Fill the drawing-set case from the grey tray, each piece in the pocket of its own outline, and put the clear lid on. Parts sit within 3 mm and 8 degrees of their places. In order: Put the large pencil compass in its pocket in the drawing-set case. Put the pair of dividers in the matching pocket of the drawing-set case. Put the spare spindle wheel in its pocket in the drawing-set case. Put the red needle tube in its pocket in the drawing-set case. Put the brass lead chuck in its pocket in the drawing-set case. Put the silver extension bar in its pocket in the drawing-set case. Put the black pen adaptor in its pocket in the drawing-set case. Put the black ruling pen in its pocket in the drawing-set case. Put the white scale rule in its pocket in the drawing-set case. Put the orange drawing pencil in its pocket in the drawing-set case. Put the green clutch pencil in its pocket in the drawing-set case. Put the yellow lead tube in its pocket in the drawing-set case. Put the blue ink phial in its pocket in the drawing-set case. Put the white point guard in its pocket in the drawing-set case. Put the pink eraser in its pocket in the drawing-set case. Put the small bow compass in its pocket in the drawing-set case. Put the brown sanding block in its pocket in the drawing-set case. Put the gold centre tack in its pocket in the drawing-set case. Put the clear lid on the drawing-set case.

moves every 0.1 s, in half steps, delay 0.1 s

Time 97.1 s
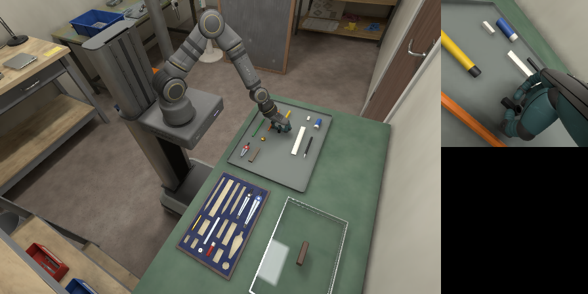C552 R547699422500600500587500451011t514523590i515556592m506537562e482590456

Rt500502500i500497500
Rt501505500i501495500
Ri501495500
Ri500495500
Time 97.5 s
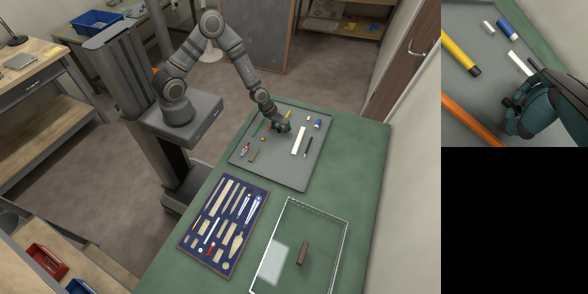C552 R547699421500600500587500451006t514526590i515553592m506537562e482590455

Ri500495500
Rt500501500i501495500
Rt500502500i501495499
Rt500503500i501495499
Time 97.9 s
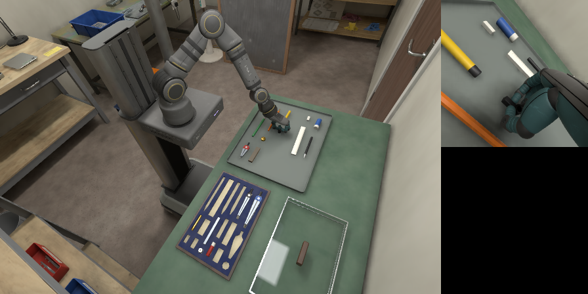C552 R547699421500600500587500451001t515528590i516547592m506537562e482590455

Rt500501499i500498499
Rt500503498i500497498m500500498
Rm500500497
Rt501504498i501496498
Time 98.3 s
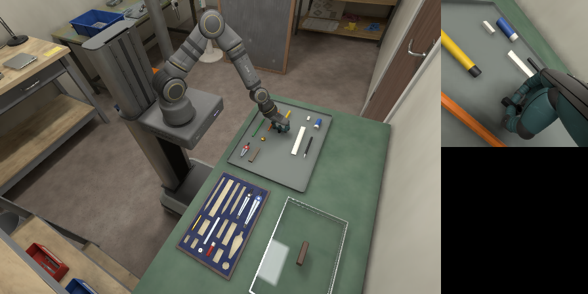C552 R547699421500600500587500451000t515529590i516546592m506537561e482590455

Rm500500497
hold
Rt500504499m500500497
hold
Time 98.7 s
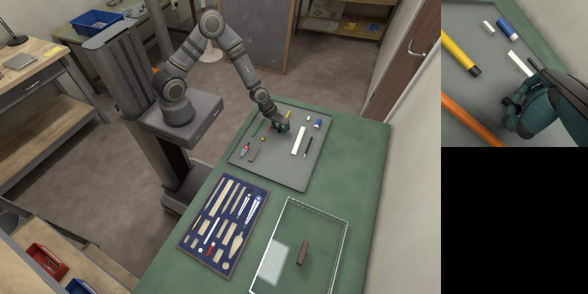C552 R547699421500600500587500451000t515529590i516545592m506537558e482590455

hold
Rm500501498
R499500497
hold
hold
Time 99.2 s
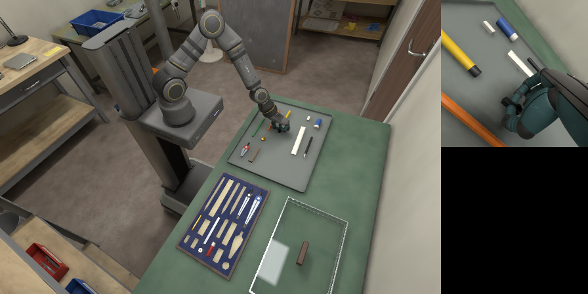C552 R547699421500600500587500451000t515529590i516546592m506538555e482590455

R499492497499500502500
R498482495
R490470486
R480460474
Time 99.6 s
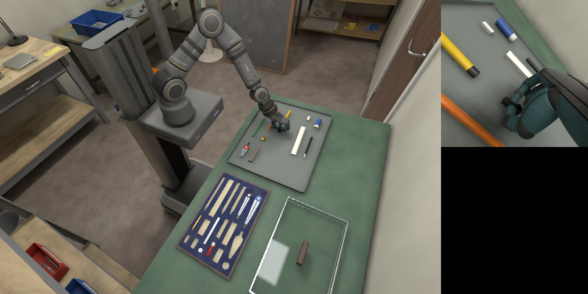C552 R546698421499600500587501451000t515529590i516546592m506538554e481589455

R459454447
R441454421500502500500
R424466398e476454443
R416482389500502500500e484464437
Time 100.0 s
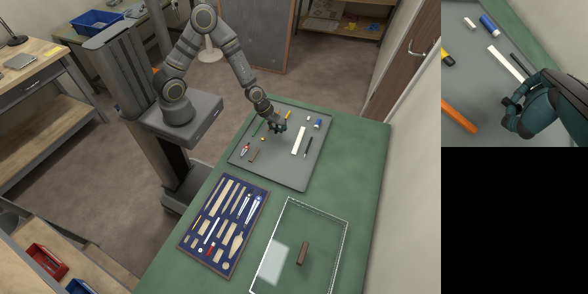C552 R539690412500600500587500450000t515529590i516546592m506538554e477581449

R413494388500502500500
R412500385
R412500385500502500500
R412500385
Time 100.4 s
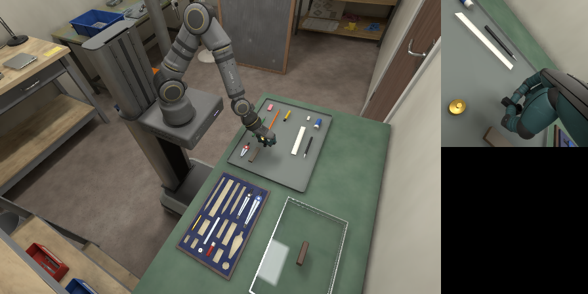C552 R525689393500600500586500450000t515529590i516546592m506538554e475576438

R413498386499504502500
R413498386e497500427
R413500386e500508428
R412500385500502500500e505514427
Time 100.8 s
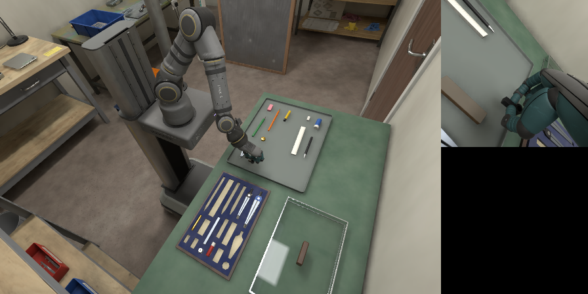C552 R510689374500600499586500448000t515529590i516546592m506538554e474575425

R413500386e504520425
R412500385500502500500e504524425
R413500386e504530425
R412500385500504500500e501536422
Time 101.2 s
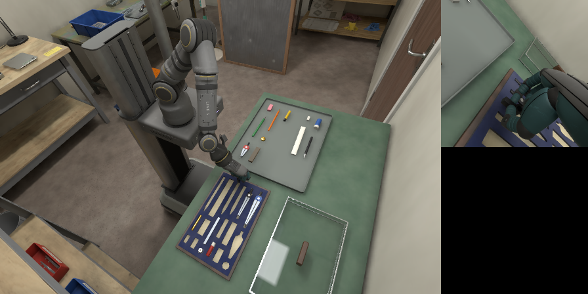C552 R495689354500600500585500448000t515529590i516546592m506538554e475577412

R413498386e499540421
R413500386
R413498386
R413500386499502502500
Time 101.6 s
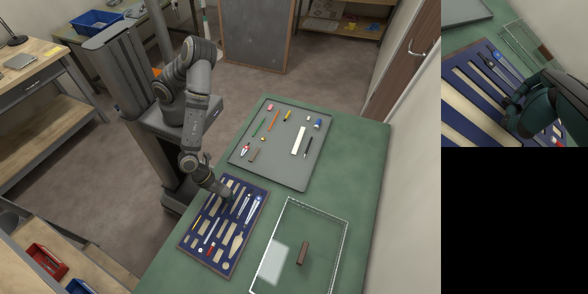C552 R480689335500600500584500446000t515529590i516546592m506538554e475584398

R413500386
R413502388
R416510391498504499500
R421520400
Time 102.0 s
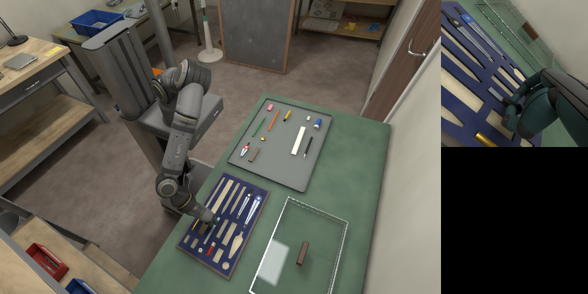C552 R465689315499600500584501446000t515529590i516546592m506538554e470593384

R439532421t502504498
R460534445
R480526472
hold
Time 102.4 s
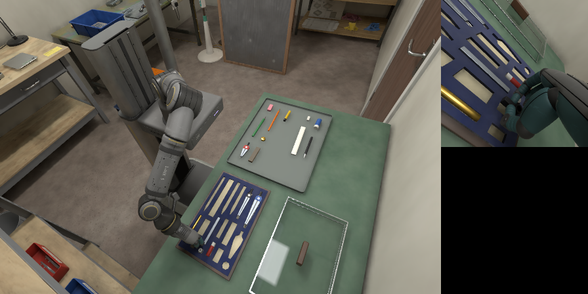C552 R455694302500600500583500445000t516529590i516546592m506538554e462603373

hold
hold
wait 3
R502500501
hold
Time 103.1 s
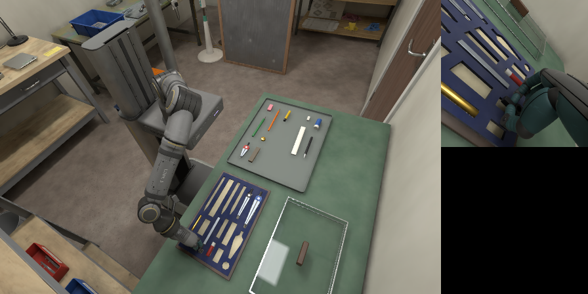C552 R455695302500600499583500444000t516529590i516546592m506538554e461605372

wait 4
R499502502500494500500
R499504502500488500500
R499506502
R502506501
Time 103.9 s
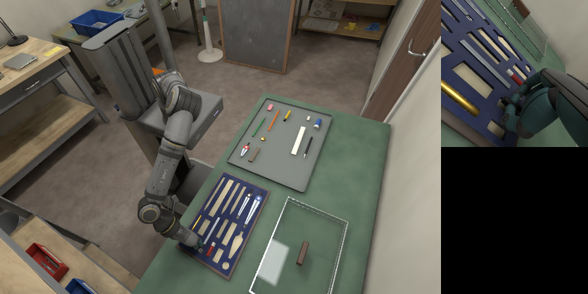C552 R455695302500600499585500447000t516529590i516546592m506538554e461606372

R502506501
R502506501t500503499i500497498
Rt500501500i500499500
Rt500499500i500501500
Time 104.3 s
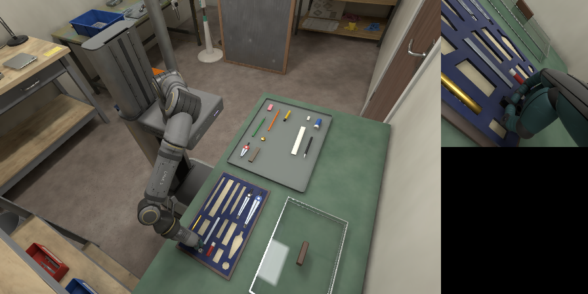C552 R455697302500600499586500449000t516529590i516546592m506538554e461607371

Rt500498500i500501500
Rt500498500i500502500
Rt500497500i500503500
Rt500495500i500507499m500500501
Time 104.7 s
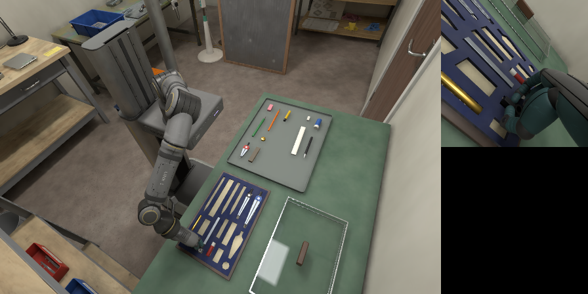C552 R455697302500600499586500449003t516527590i516547592m506538554e461607371

Rt499497500i499506499m500499504
Rt499500500m500500505
Rt499501500m500500505
Rm500500504
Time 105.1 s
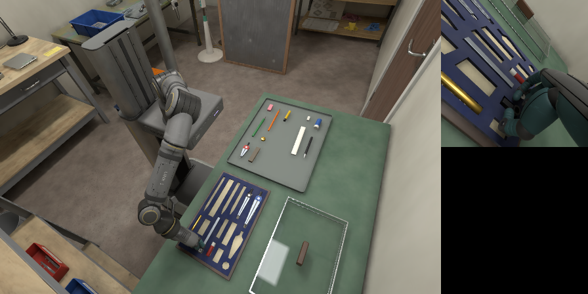C552 R455697302500600499586500449009t515524590i515553591m506537557e461607371

hold
hold
R500490500502498501500e504502501
R502478501503498499500e507496505
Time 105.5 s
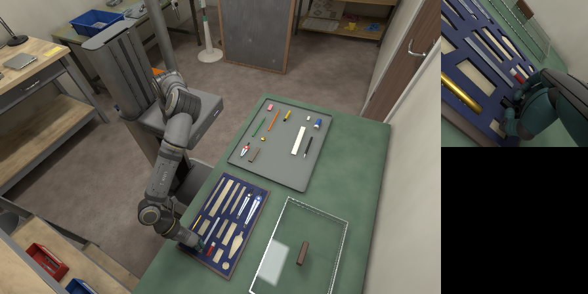C552 R455697302500600499586500449009t515524590i515554591m506537562e461607371

R509466510e512482513
R524460523t500499500i500501500m500500501
R544466550
R567476573
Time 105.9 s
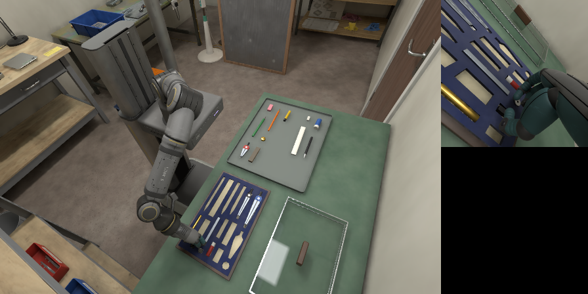C552 R457691304500600500586500450009t515524590i515555591m506537562e462604373

R586488591
R596494600
R599498603
R599500603
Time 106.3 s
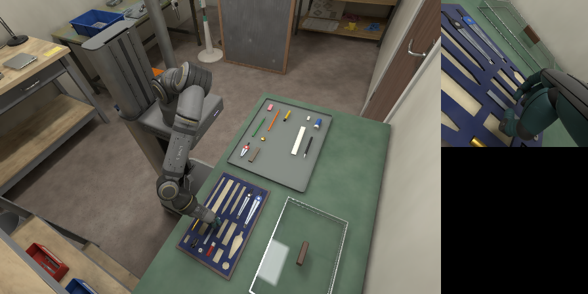C552 R469689317500600500586500449010t515524590i515555591m506537563e470594383

R600500602e533458580
R603500599502498501500
R603500597
R606500595
